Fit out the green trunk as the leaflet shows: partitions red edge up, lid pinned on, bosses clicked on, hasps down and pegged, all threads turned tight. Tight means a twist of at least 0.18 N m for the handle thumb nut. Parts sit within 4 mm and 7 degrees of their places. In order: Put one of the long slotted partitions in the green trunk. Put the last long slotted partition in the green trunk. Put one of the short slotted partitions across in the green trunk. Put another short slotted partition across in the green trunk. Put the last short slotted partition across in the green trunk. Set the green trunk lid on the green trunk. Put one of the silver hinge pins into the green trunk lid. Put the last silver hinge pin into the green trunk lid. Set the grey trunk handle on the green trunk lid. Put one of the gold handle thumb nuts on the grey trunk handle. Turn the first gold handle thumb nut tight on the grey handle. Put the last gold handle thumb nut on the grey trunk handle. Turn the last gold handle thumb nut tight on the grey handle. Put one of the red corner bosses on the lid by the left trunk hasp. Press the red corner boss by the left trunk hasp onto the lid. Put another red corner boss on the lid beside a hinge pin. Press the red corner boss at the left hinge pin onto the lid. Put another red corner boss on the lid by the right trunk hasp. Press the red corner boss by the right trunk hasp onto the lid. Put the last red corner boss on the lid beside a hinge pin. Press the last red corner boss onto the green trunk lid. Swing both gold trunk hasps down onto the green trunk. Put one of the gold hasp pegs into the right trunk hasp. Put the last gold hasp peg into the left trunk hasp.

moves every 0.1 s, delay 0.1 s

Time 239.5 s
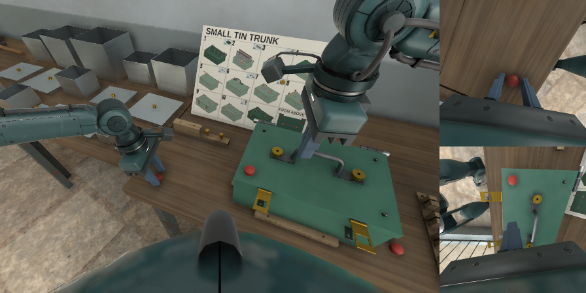C548 R542568304501600499513501599000e614527290 L460619326520598497488499401036e390543287 E500548

hold
L500500500500500500464
hold
hold
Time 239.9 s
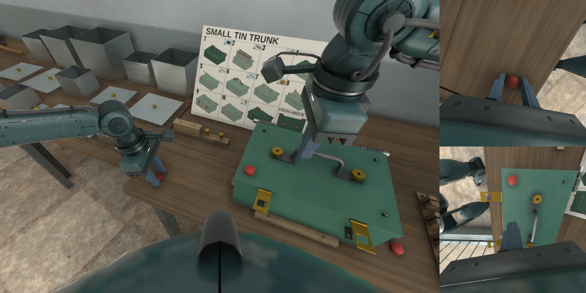C548 R542568304501600499513501599000e614527290 L461620326520598497488499401033e390544287 E500548

hold
hold
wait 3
L500494500
L503488500
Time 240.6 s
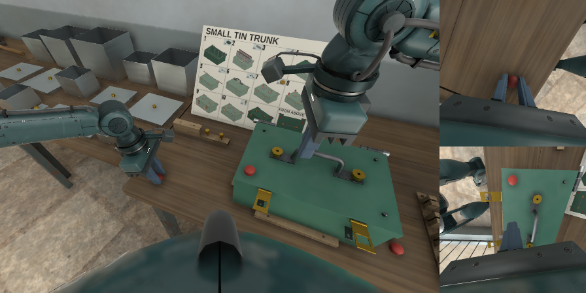C548 R542568304501600499513501599000e614527290 L461620326520598497488499401022e390544287 E500548

L511486503
L522487506
L536483510
L546478513
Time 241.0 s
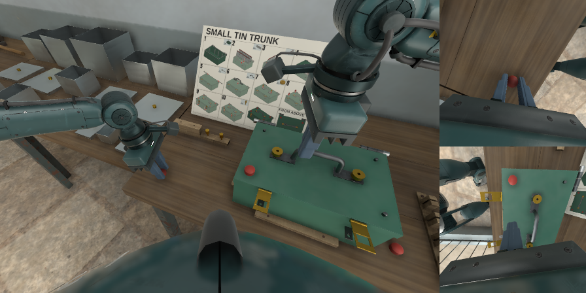C548 R542568304501600499513501599000e614527290 L466614327520598497488499401022e393542290 E500548

L551475514e540489530
L552475514e542488527
L553474515e544488524
L553474515
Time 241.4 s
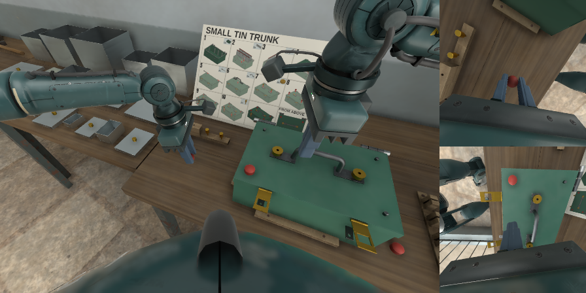C548 R542567304501600499513501599000e614527290 L487604333520598497488499401022e410538302 E500548

L553475514
L553475514
L553475515
L552476514
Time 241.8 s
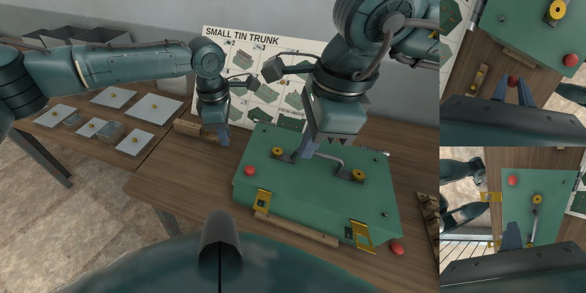C548 R542568304501600499513501599000e614527290 L511593340520598497488499401022e432534310 E500548

L549481513e554490501
L544489512e550493497
L526504508
L508516503
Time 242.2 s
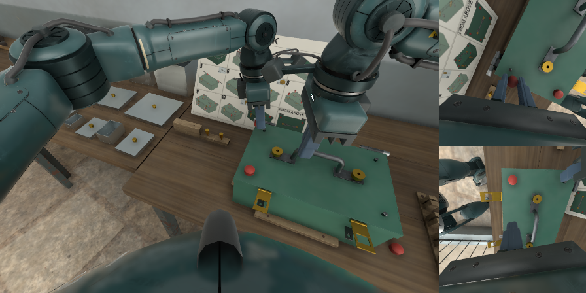C548 R542568304501600499513501599000e614527290 L532584346520598497488499401022e456531311 E500548

L499514501
hold
hold
hold
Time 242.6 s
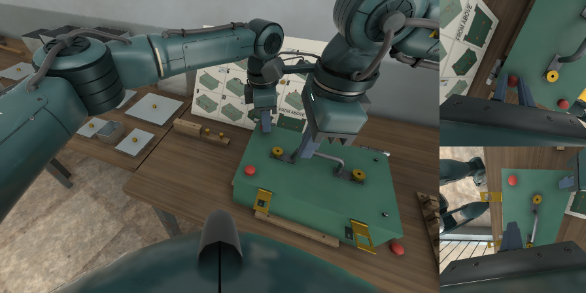C548 R542568304501600499513501599000e614527290 L534589346520598498488500401022e458533311 E500548

hold
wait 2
L501503501
L502506501499500501500
L502507500
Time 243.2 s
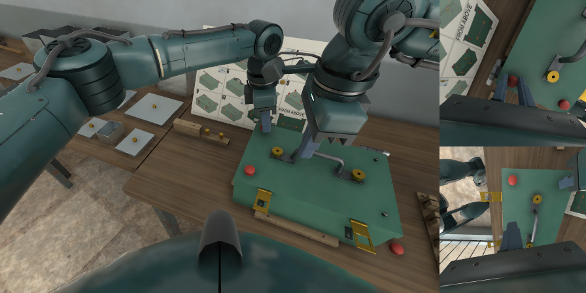C548 R542568304501600499513501599000e614527290 L535590347520598497488500401022e458533311 E500548

L501506500500500500500
L500504500
hold
hold
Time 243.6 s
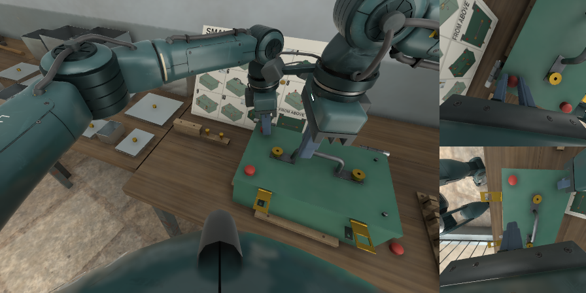C548 R542568304501600499513501599000e614527290 L535591347520598497488499401022e459535311 E500548

L500501500500500500510
L499499500500500500508
L499493500
L500487500500500502500
L499491500501500512500
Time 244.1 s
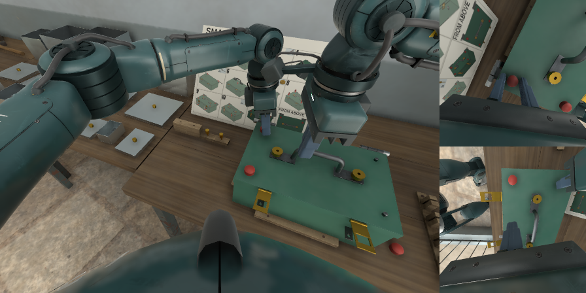C548 R542568304501600499513501599000e614527290 L535590347519598497488499401030e459534311 E500548

L497497500502500520470
L498499500502500515500
hold
L498500501501500501500
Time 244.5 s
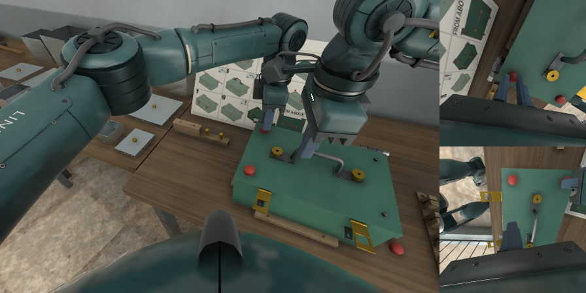C548 R542568304501600499513501599000e614527290 L534588347500600499488499401012e470530308 E500548

hold
hold
hold
L500502500
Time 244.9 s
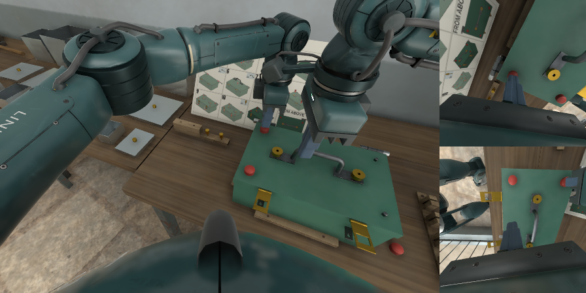C548 R542568304501600499513501599000e614527290 L534588347499600500488500401000e470530308 E500548

L500505500
L500509500
L500511500
L500516500
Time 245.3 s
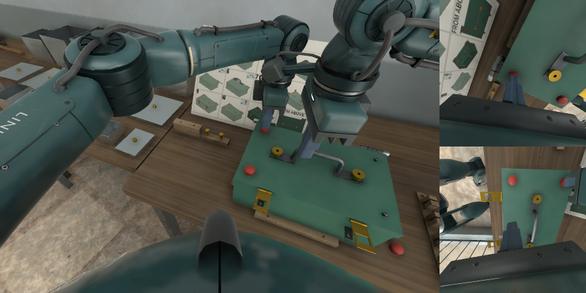C548 R542568304501600499513501599000e614527290 L534589347499600500488500401000e470531308 E500548

L500520500
L500521500
L500522500
hold
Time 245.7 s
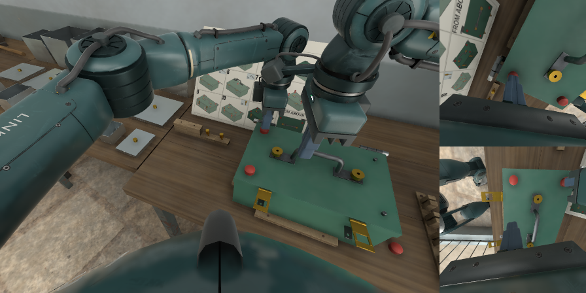C548 R542568305501600499513501599000e614527291 L534589348499600501489501401000e470532309 E500548

hold
R509504500500499502536 L500513500
R519508496500497504500 L500505500e502498500
R531512490500496506500 L500497500
R540515485500495508500 L500490500
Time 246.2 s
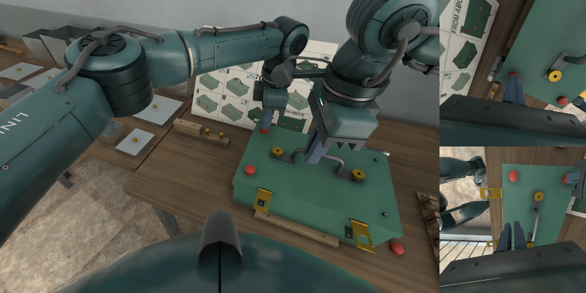C548 R545569303499600499512501599007e619529286 L534589347499600500489500401000e471531308 E500548

R545517482500495509500 L501490499
R549519481500495509500
R549519481500494509500 L500499500
R549519480500494509500
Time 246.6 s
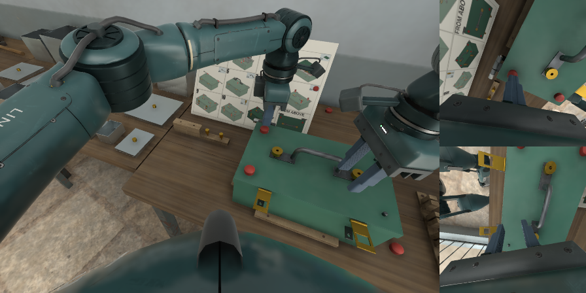C548 R565577295485599499503502600036e635536257 L534586347499600500488500401000e470529308 E500548

R550519480500494509500
R550519480499494509500
R549519480500494508500e492496447
R547521481500494508500e491498459
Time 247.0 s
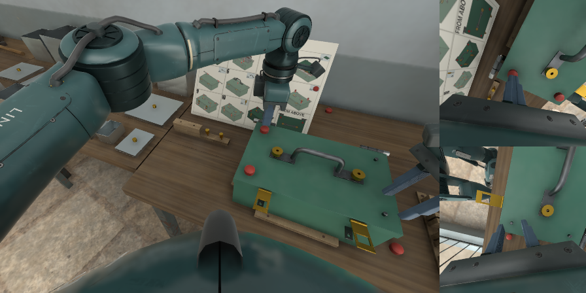C548 R583584288472596497495502600036e638534223 L534586347499600500488500401000e470529308 E500548

R539526484500495507500e493499473 L500501500
R529532487500496505500e496500486
R516536493
R507538498500499500500
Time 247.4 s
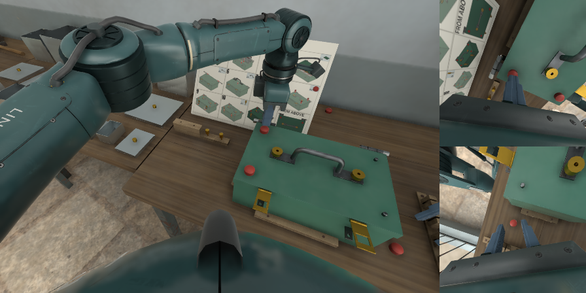C548 R603596280460591494487501599036e635534210 L534586347499600500489500401000e470529308 E500548

R502532500
R500522500
R500512500
hold
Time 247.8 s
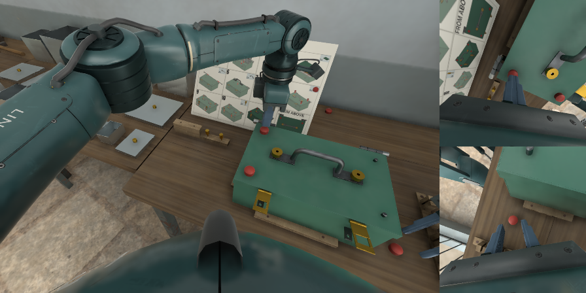C548 R604610279459591494486501599036e636534213 L534587347499600500488500401000e470529308 E500548

R500500500
hold
hold
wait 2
R496507499
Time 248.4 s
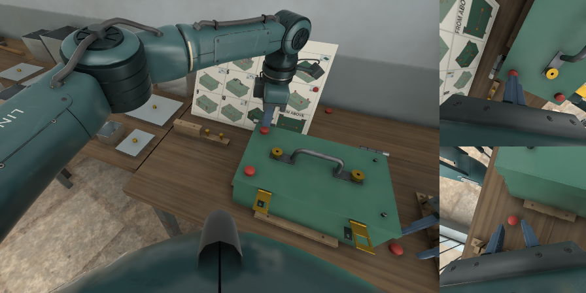C548 R604611279460591494486500599036e636534213 L534587347499600500488500401000e470529308 E500548

R493515499
R492517499
R492515499
R495509499
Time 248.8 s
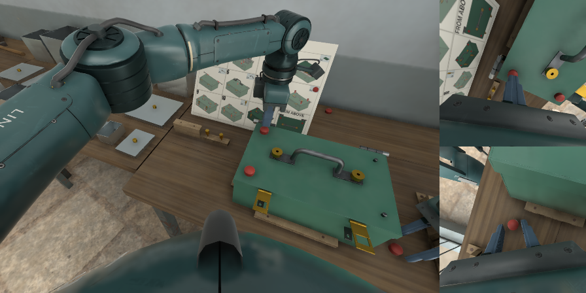C548 R601617279459591494486501599036e636534215 L534587347499600500488500401000e470529308 E500548

hold
R500500500
R500500500500500500464
hold
hold
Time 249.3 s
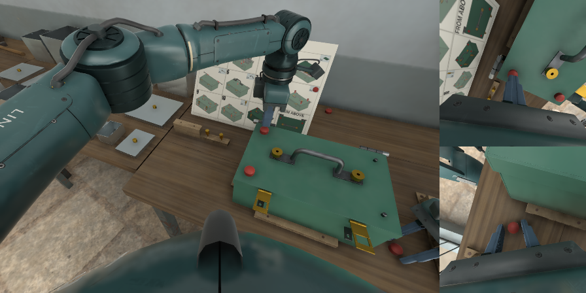C548 R601619278460591494486501599033e637534217 L534587347499600500488500401000e470529308 E500548

hold
hold
hold
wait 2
R500491500
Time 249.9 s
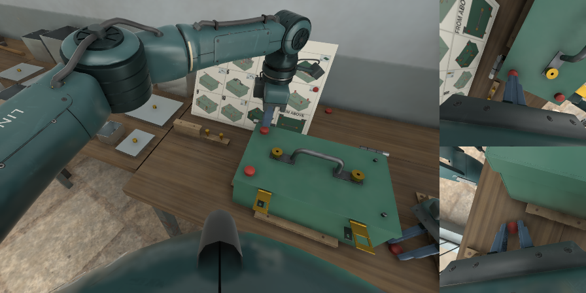C548 R601619278460591494486501599022e637534217 L534587347499600500488500401000e470529308 E500548

R500482500
R500475500e497501488
R500471500
R500470500
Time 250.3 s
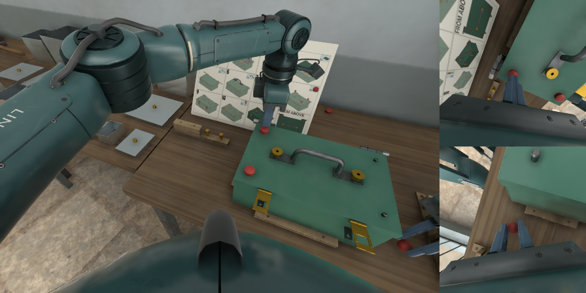C548 R601610278460591494486500599022e636534213 L534586347499600500488500401000e470529308 E500548

R499469500
R498470501
R495470502
R489474505
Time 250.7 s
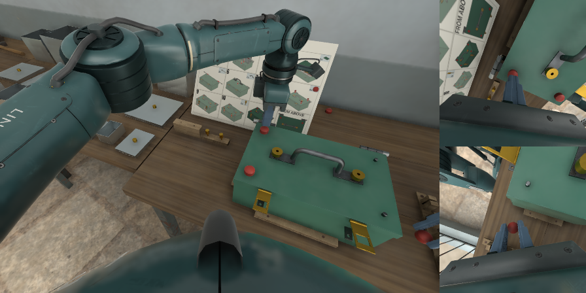C548 R600596279460591494486500599022e635533209 L534586347499600500489500401000e470529308 E500548

R483478508
R477484510
R474488512
R472490512
